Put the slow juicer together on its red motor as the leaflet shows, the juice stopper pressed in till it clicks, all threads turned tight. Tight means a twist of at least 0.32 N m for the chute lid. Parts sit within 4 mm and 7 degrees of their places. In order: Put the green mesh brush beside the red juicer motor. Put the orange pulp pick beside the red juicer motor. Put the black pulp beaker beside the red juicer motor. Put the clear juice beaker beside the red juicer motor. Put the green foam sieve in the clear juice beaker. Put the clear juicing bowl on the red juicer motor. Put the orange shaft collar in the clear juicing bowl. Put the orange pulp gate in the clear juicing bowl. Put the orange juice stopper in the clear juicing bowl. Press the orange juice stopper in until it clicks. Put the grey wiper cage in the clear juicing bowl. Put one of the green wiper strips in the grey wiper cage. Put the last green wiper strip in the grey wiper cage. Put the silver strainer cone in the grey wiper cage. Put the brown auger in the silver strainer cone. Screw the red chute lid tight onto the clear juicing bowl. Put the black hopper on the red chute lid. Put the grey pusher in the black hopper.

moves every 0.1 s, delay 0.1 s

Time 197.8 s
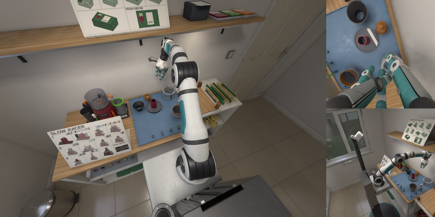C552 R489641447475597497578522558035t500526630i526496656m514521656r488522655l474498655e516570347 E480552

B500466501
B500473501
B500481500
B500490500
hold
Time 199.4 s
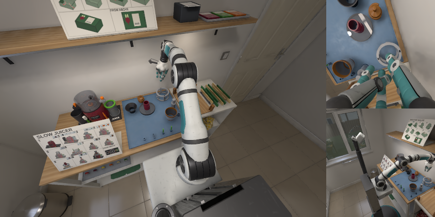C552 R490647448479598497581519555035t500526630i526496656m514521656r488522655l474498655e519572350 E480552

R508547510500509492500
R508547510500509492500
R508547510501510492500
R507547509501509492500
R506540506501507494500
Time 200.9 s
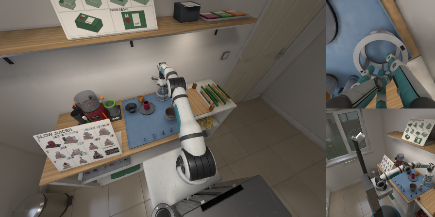C552 R496691457500600500594500533035t500526630i526496656m514521656r488522655l474498655e514598360 E480552

R501527499
R501526498
R501522499
R500517499
R501510498
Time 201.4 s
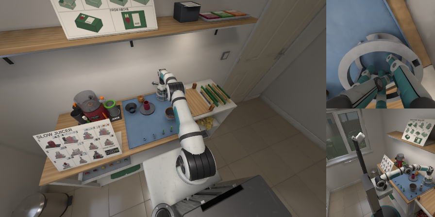C552 R496705457500600500594500533035t500526630i526496656m514521656r488522655l474498655e514607362 E480552

R501502499
hold
hold
Ri502495500m503503500l498493500
hold
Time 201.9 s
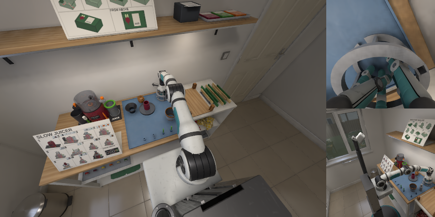C552 R496708457500600500594500533035t500526630i526496656m514521656r488522655l474498655e514609362 E480552

hold
Ri503498500m503503500l494496501
Ri506497501m504505501l491496502
Ri508496501m506507502l492496502
Ri508495502l492495502
Ri508495502m505508502l492495502
Ri508494501m501506501l491496501
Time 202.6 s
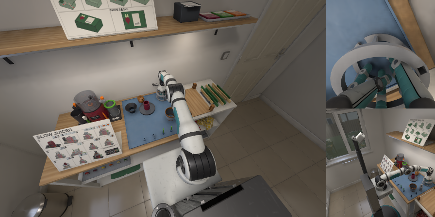C552 R496708457500600500594500533039t500526630i528491656m519524656r488522655l472490656e514609362 E480552

Rl494498501
Ri503498500m499505500l496501500
hold
R500498499
R500494499
R501487498
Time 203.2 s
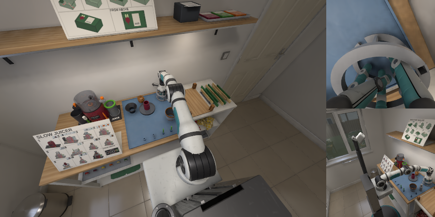C552 R496708457500600500594500533039t500526630i529490656m518526657r488522655l471491656e514609362 E480552

R502480494500497501500
R503473489500494501500
R504466482501489501500
R506460476502485502500
R507458474502483502500
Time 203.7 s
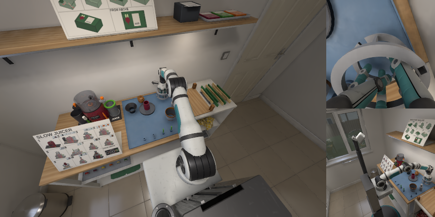C552 R497696452499600501591501542039t500526630i529490656m518526657r488522655l472491656e515594359 E480552

R507458473501482502500
R506460473501482502500
R507460474502483502500
R507460474502483502500
R507460475502483502500
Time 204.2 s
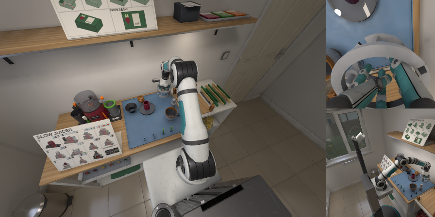C552 R500675439494600504572501569039t500526630i529490656m518526657r488522655l472491656e519566345 E480552

R506465478501485502500
R505471482501487501500
R503484489
R501494496500498500500
hold
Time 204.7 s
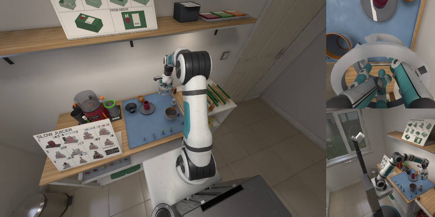C552 R502658429490599506553500585039t500526630i529490656m518526657r488522655l472491656e522553334 E480552

hold
hold
B500505500
B500513500
B500522500
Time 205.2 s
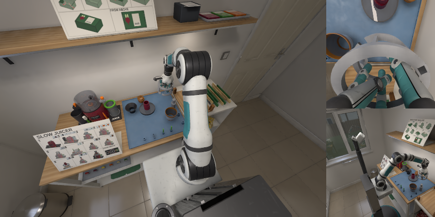C552 R502658428490599505553501585039t500526630i529490656m518526657r488522655l472491656e521553333 E480552

B500531500
B501540500
B501547500
B500552500
R500499498 B500557500
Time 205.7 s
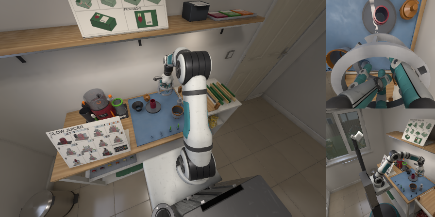C552 R502658429490599505553501585039t500526630i529490656m518526657r488522655l472491656e521553333 E480552

B501562500
B501565500
B500567500
B500567500
B501567500
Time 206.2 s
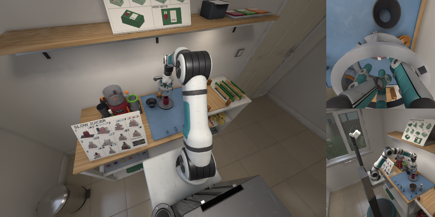C552 R502659428490599505553501585039t500526630i529490656m518526657r488522655l472491656e522553333 E480552

B501565500
B501561500
B500556500
B500551500
B500544500
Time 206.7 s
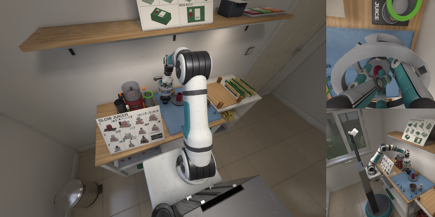C552 R502658429491599505553500585039t500526630i529490656m518526657r488522655l472491656e523553333 E480552

B501537500
B501529500
B500520500
B500511500
hold
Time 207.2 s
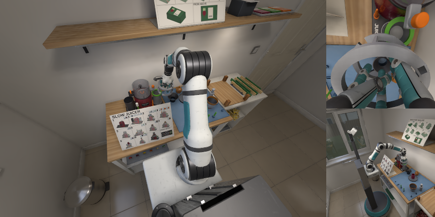C552 R503658429491599505553500585039t500526630i529490656m518526657r488522655l472491656e523553334 E480552

hold
hold
hold
hold
R496489494501495500500
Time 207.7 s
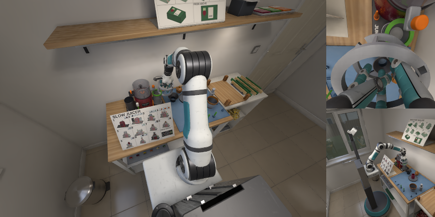C552 R502659428490599505553501585039t500526630i529490656m518526657r488522655l472491656e522553333 E480552

R491478489502489501500
R485470485503485501500
R482469483503483501500
R480470484503482501500
R478473485503482501500
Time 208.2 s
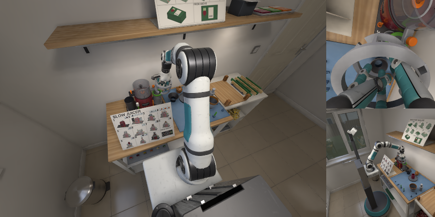C552 R496647423488599507535497594039t500526630i529490656m518526657r488522655l472491656e521547326 E480552

R474477488503482500500
R470482490502482499500
R465488495502482497500
R462493500501483496500
R460499505500483496500
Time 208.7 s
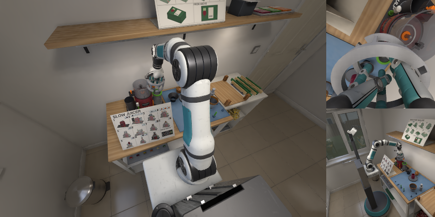C552 R480637418487599508501492600039t500526630i529490656m518526657r488522655l472491656e517544320 E480552

R459502511499484495500
R462503514498486494500
R466503516498488494500
R470504516498490495500
R474503515498491496500
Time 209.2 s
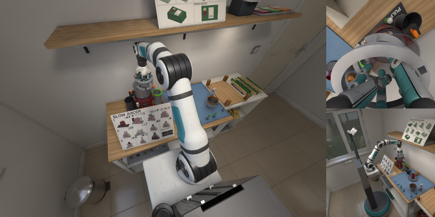C552 R459638424496600503472496596039t500526630i529490656m518526657r488522655l472491656e505556331 E480552

R486501509498495498500
hold
hold
R503499499501500500500
hold
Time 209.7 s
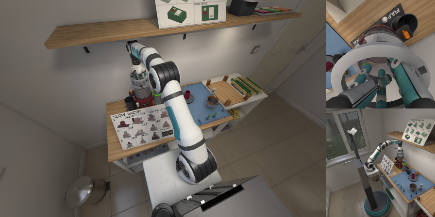C552 R452639428500600500465500593039t500526630i529490656m518526657r488522655l472491656e499565338 E480552

hold
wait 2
R502498499
R503498499
hold
hold
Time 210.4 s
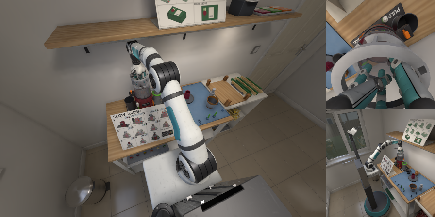C552 R452639428501600500464500593039t500526630i529490656m518526657r488522655l472491656e499565338 E480552

hold
R502498500
hold
R502501500
R502504499
R501508499
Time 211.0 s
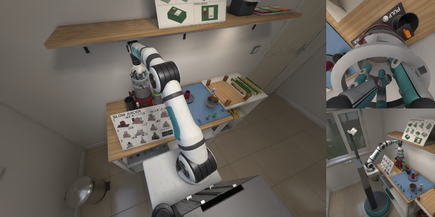C552 R452639428501600500464500593039t500526630i529490656m518526657r488522655l472491656e499565338 E480552

R501510499
R501516499
R502522499
R502525499
R502525500
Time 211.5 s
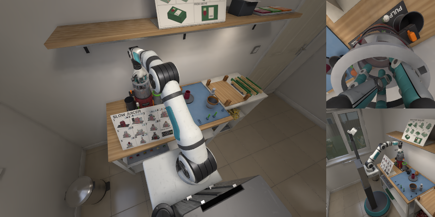C552 R452649428501600500464500593039t500526630i529490656m518526657r488522655l472491656e498566339 E480552

R502525499
R501524499
R501520499
R501515499
R502507499
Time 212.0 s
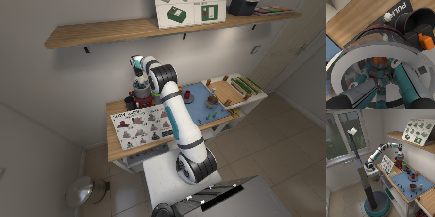C552 R452662428501600500464500593039t500526630i529490656m518526657r488522655l472491656e497570341 E480552

hold
hold
hold
Ri495506499m496494499l504506499
Ri494507499m496493499l505507499
Ri494508499m495492498l505507499
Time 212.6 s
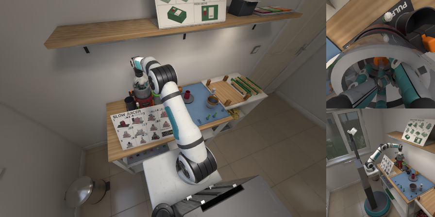C552 R452663428501600500464500593038t500526630i528492656m517525656r488522655l472493656e497570341 E480552

Ri498504499m498497499l501504499
R501498499i500501500l499502500
R501489499
R501479499
R502473499
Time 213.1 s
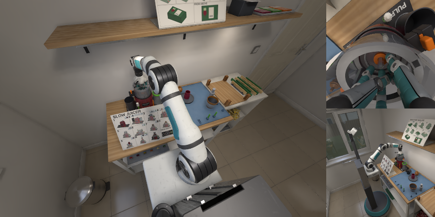C552 R452660428500600500464500593034t500526630i525497655m514520655r488522655l474499655e497570341 E480552

R502472500
R502472500
R502473499
R503472498500501500500
R506474496501502501500
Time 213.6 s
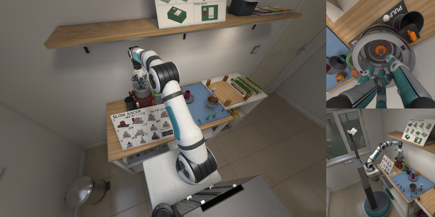C552 R453646428500600501465500594034t500526630i525497655m514520655r488522655l474499655e499566338 E480552

R515480493503504502500
R521486489505506502500
R516492492504505501500
hold
R501500500
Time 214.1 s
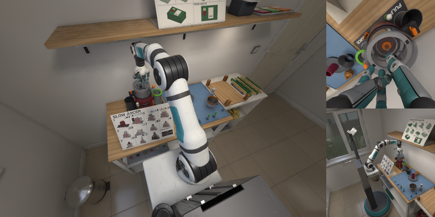C552 R458638426498600506472493596034t500526630i525497655m514520655r488522655l474499655e503556332 E480552

hold
Rt500499500i501499500m501501500l500499500
Rt500485511i508496501m506508501r494508501l487494502
R502499499t500454524i543484499m519525501r481523501l456482499
Rt500424525i570474487m531541496r468540496l432472487
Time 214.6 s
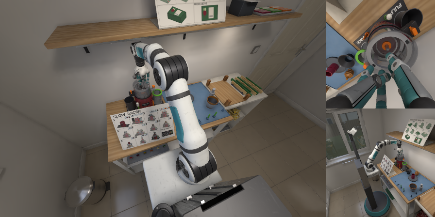C552 R459638425499600506472494596035t500518636i529495656m517524656r485525656l468496656e504556331 E480552

Rt500405507i574472476m529539493r469538493l429472475
Rm524532490r475532490l452481476
hold
Rt500483493
Rt500492497i506498495l494497494
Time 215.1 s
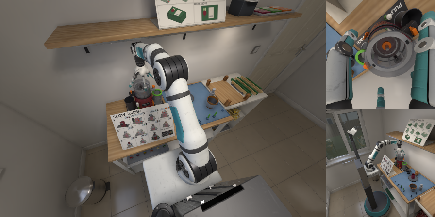C552 R459638425499600506472494596156t500416649i607465634m551570648r449571648l393466634e504556331 E480552

R504498498t500498498i505498495m500500499r500500499
R514496494503504502500t500505500m497497500r502496500
R527494489505509503500t500509500m495494500r504493500
R541493484506513504500t500511500m494492500r505492500l499500499
R550495483507515505500t500510499m494491499r506492499
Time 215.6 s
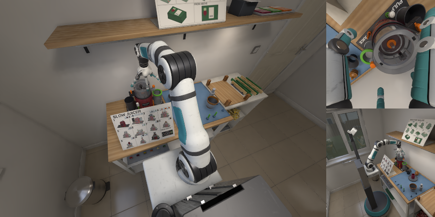C552 R466637422497599511481488597149t500418647i610464632m549567647r451567647l388463629e508551326 E480552

R554499485506516506500m494491499r506492499
R554503487504516506500t500505500m494491500r506492500
R554508488502515506500t500505500m494491500r506492500
R554511489502515505500t500506500m493491500r507491500
R554514489502516505500t500507500m493491500r507491500
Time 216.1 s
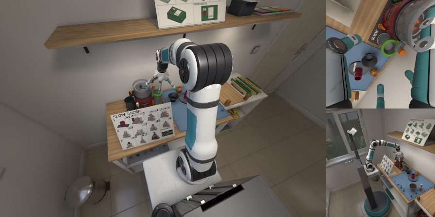C552 R494639415490597522511479597121t500429647i610464632m539554647r460555647l387463629e521539311 E480552

R553516489501515506500t500508500m493491500r507491500
R552517489500515506500t500508500m493491500r507491500
R551518488500515505500t500508500m493490500r507490500
R550519487500514505500t500508500m493490500r507490500
R550520486500514505500t500508500m493490500r507490500
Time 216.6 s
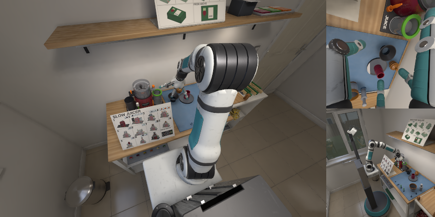C552 R522648410487596526541481589090t500441646i610464632m529540647r470541647l387463629e530537306 E480552

R550520485500514505500t500509500m493490500r507490500
R549521483500514505500t500510500m493490500r507490500
R549521482500514505500t500511500m493490500r507490500
R549521482499514505500t500511500m493490500r507490500
R548522482499514505500t500511500m493490500r507490500
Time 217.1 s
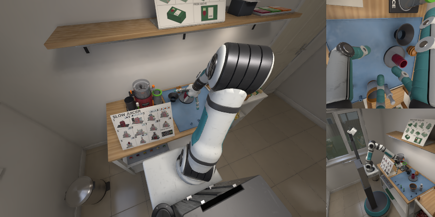C552 R549660402484594530564487575057t500456647i610464632m519526647r480527647l387463629e537537306 E480552

R547522482500514504500t500511500m493491500r507490500
R547522481500514504500t500512500m497495500r504495500
R547522481499513505500t500512500m497496499r503495499
R546523481499513504500t500512500
R546524482500514504500t500504499m497497499r503496499
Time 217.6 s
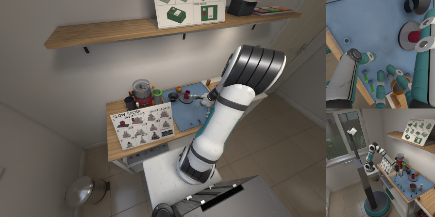C552 R575672392483593533582495556029t500473647i610464632m512517647r488517647l387463629e548540310 E480552

R545525481501514503500t500512493i501500499m492489493r509489493l503501503
R543525482501513503500t500502500i503499497m500500501r501500500l499500500
R535524485500511502500t500502499i503499497m499499499r501499499l500500501
R526522490500509501500t500509495i501500499m495493495r505493495l503501503
R514513495500505500500t500498502i503499497m502503502r497503502l500500499
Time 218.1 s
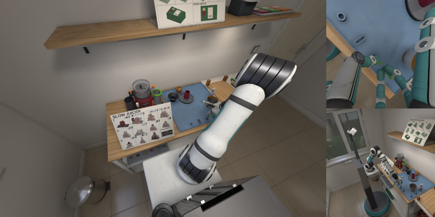C552 R596686383485592538593500536016t500481644i610464632m509512645r492512645l387463629e563547314 E480552

R504504498t500498501m501501501r499501501l499500499
Rt500505497i501500499m496496497r504496497l499500499
Rt500498502i503499497m502504502r498504502l497499497
Rt500503499i502499498m499499499r501499499l498499498
Rt500506497i500500499m496495497r504495497l501500500
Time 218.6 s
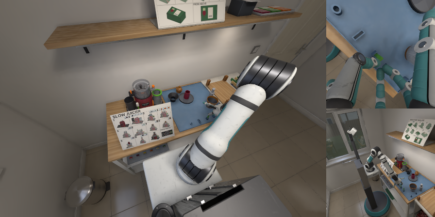C552 R599689383487592538594500533011t500485644i609465633m508510644r492510644l391465633e566549315 E480552

R498499500t500497502i504499496m503504502r497504502l496499496
R497499500i504499496l496499496
Rl497499498
Rt500497502l498499498
Ri502499498l496499496
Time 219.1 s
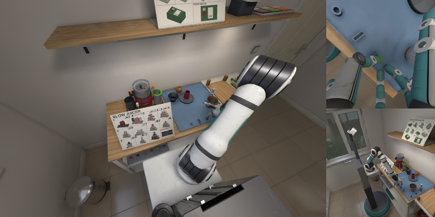C552 R598689383487592538594500533020t500482646i609465633m511514646r489514646l391465633e566549315 E480552

hold
R499501500l497499497
R498508503i504499496
R498513505501500500500
R498514505
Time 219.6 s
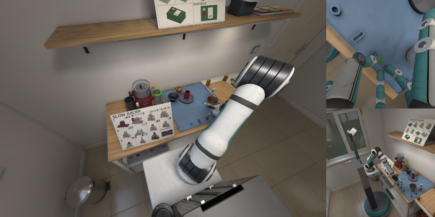C552 R598691384486592538594500533022t500481647i609465633m511515646r489515646l388464629e566550316 E480552

R498510504i502499498
R499505502
hold
Ri504499496
hold
Rt500503500i505499496m499499500r501499500
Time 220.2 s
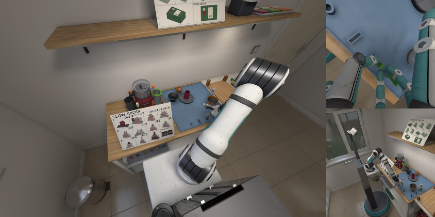C552 R598695386486591539594500533022t500481647i608465633m511515646r489515646l387464629e568553319 E480552

R499499499t500505500m497496500r503497500
Rt500505500
Rt500505500m497496500r503496500
Rt500505500m497496500r503496500
Rt500505500m497496500r503496500
Rt500505500m497496500r503496500
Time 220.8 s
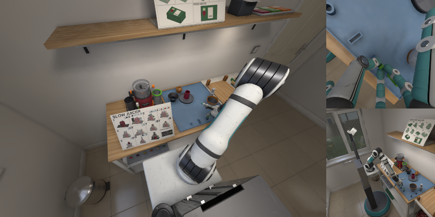C552 R597695386486591539594500533010t500488647i611464631m508511647r492511647l387464629e568553319 E480552

Rt500501500m496495500r503495500
Rt500504497i501499499m497497497r502497497l501500501
Rt500508494i499500501m495494494r504494495l504501504
Rt500513492i495501504m494492493r506493493l506502505
Ri492503506m494493494l506502505
